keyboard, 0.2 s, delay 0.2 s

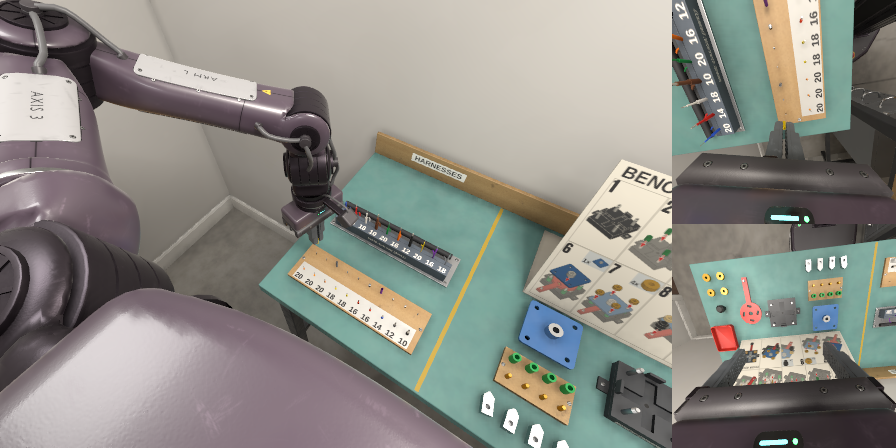R 533 317 75, 0 100 0, -82 0 57, 110. L -43 561 368, 0 100 0, -75 0 -66, 4. Base. Head 35 54. Camera 639, 0 81 58, 100 0 0

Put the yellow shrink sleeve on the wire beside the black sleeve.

R> d1 f1 L> d44 r8 s2 x4
